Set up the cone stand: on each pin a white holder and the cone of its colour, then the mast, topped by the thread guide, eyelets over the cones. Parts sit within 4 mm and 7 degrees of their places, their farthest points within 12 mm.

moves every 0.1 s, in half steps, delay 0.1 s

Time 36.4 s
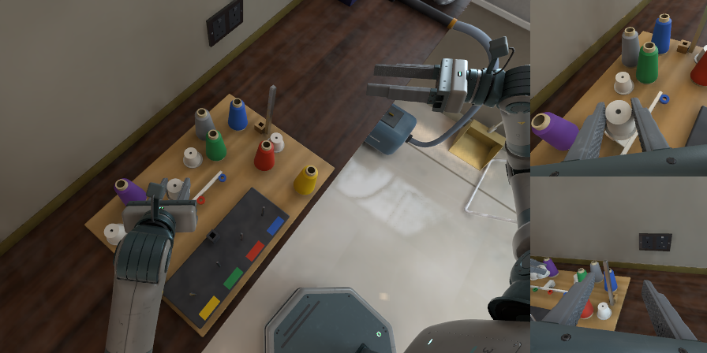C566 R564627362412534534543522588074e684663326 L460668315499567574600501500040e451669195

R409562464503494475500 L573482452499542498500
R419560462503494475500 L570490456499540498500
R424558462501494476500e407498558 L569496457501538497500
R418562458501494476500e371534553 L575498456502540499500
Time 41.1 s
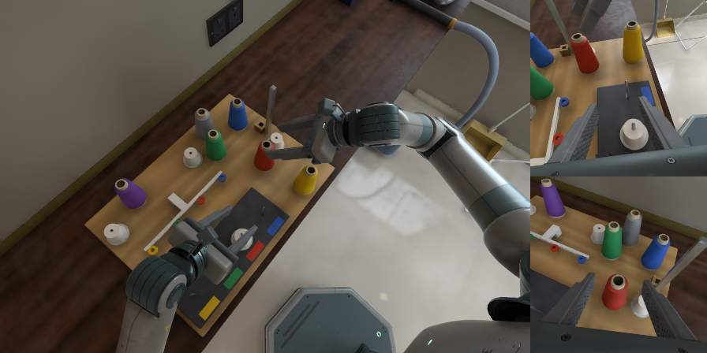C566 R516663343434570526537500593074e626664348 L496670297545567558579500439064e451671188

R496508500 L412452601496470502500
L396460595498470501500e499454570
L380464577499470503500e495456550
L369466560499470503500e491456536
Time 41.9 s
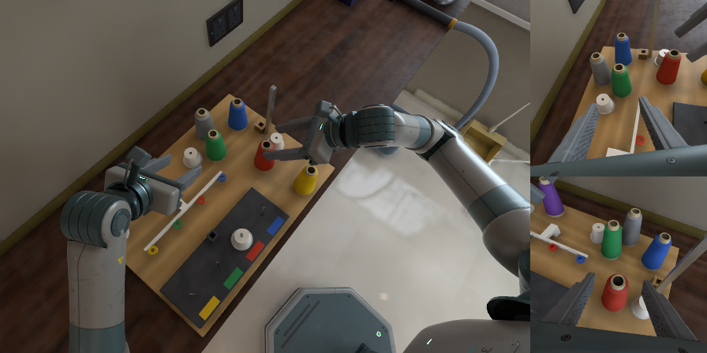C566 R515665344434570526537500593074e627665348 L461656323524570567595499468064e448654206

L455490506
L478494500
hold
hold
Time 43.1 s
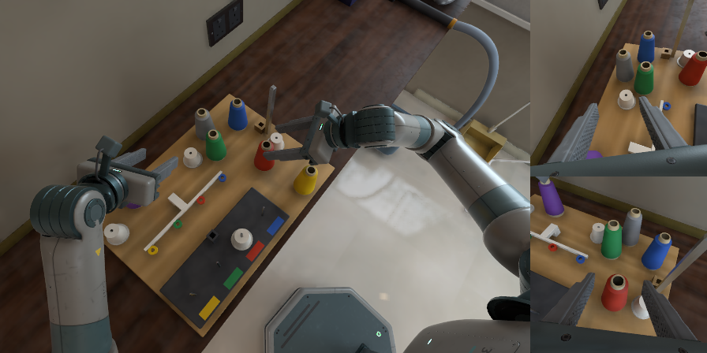C566 R515665344434570526537500593074e627665348 L451654325518571568597500475064e446650207

R480546504501500497500
R473562507
R470570510
R472566510
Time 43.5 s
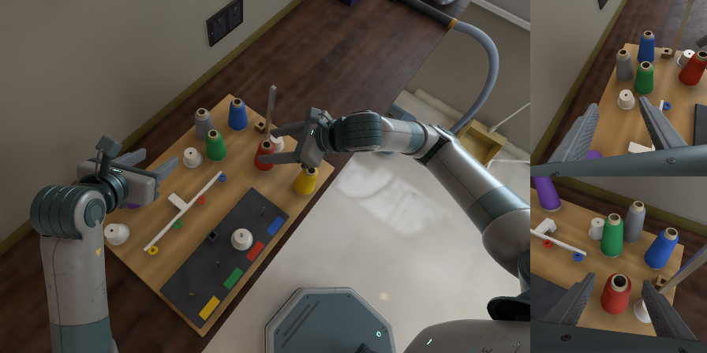C566 R512673345435571526537500593074e626669346 L451654325518571568597500475064e446650207

R479548507
R486528503
R492512501
R497506499500500500460
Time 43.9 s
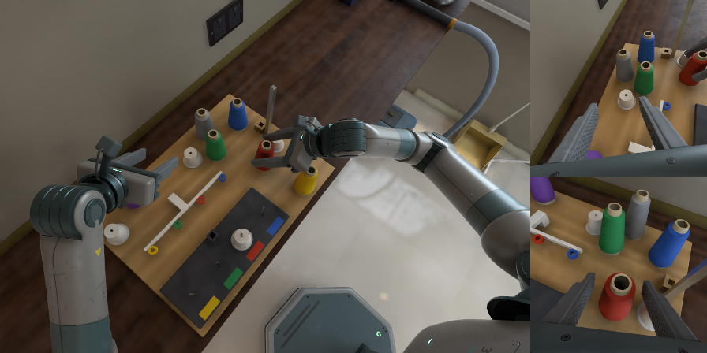C566 R508681346435571526537500593074e626673343 L451654325518571568597500475064e446650207

R499502498500500500460
R501502497500500500460
R502500499500500500490
R501498497500500500490
R497490493500498500490 L501502502500502500500
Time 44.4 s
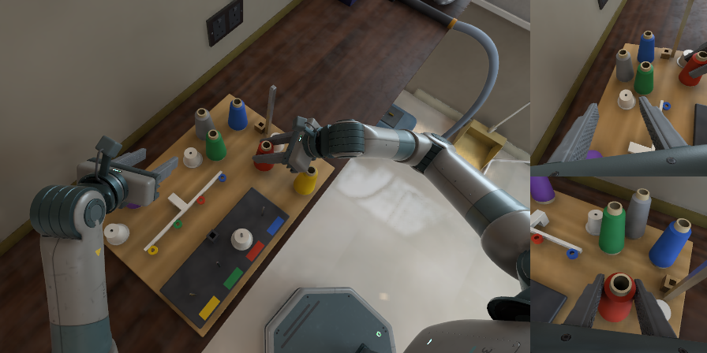C566 R508682346435571526537500593045e626674343 L451654325518571568597500475064e446650207

R489476483500492500500 L503508507502506499500
R472458458500484500500 L506516515502512499500
R453444433500476500500 L508524520502516499500
R438440409500470500500 L513532527502522499500
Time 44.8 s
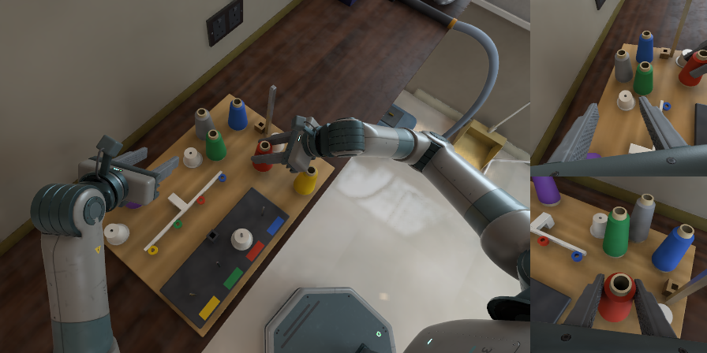C566 R506679344434571524533500594045e623673343 L451655326520570568596500472064e447651208

R431438396500466500500 L516540533504526498500
R437438385500464500500 L517546536504530498500
R448438379498462501500 L516548539504530498500
R464438372498462501500 L519548540504532498500
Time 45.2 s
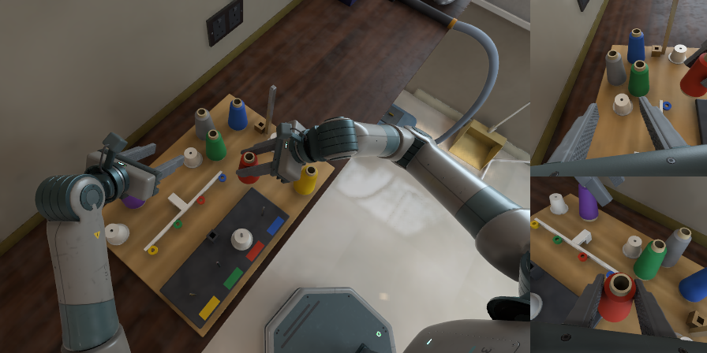C566 R495670328431571511516499599045e608669344 L453662332530569566591499459064e450652213

R480440368498462501500 L519550540504532500500
R496442365500462500500 L519552540504532500500
R510448366500464500500 L518552538503530501500
R516464377500466500500 L518550534502526499500
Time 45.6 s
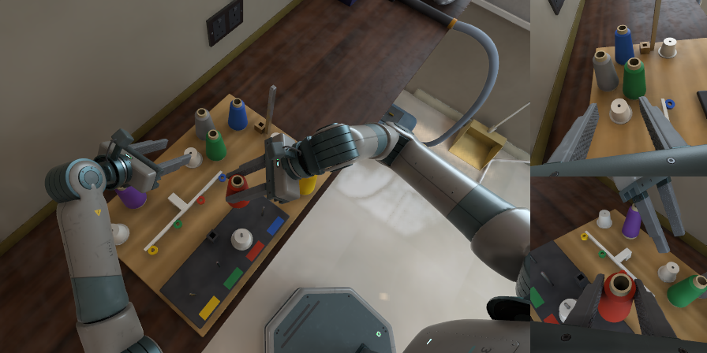C566 R490660307430571496494500600045e594664344 L456670339543568560582500442064e454651222

R518486391500468500500 L519546529502522499500
R514508423498476501500 L515536520502514499500
R509522453498484501500 L512524513503508501500
R506518478 L506512504501504502500
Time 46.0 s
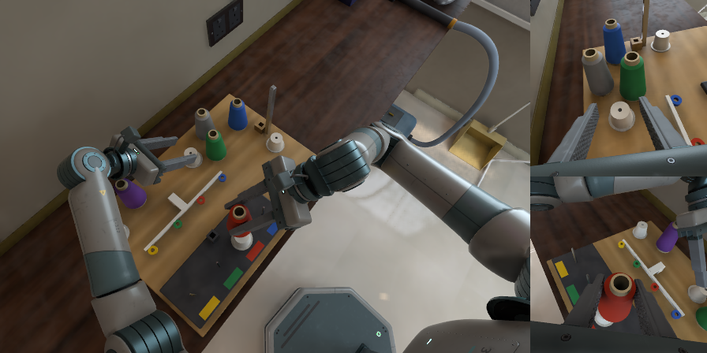C566 R492656289432571484476500597045e587663342 L459679344551567554573500431064e460648231

R502510490 L504504500
hold
R501500497
hold
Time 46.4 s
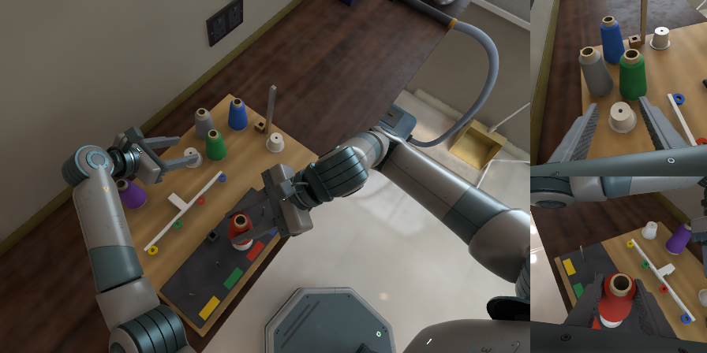C566 R493659286432571481473500596045e588665341 L459680345552567553571500430064e461647233

hold
R504510498502500499500 L504506500
R504526498 L508516503
R504554498 L515534509
R502574499 L521546513
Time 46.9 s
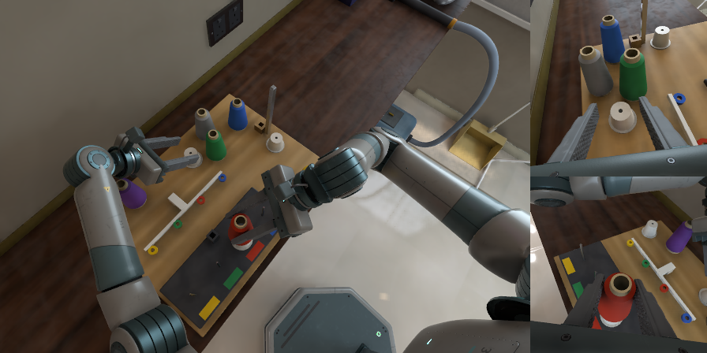C566 R493661286432571481473500596045e588666340 L460682346552567553572500430064e461648233

R502578499 L521550515
R502570499 L519546514500498500500
R503552497 L515532509
R501536497 L509518505
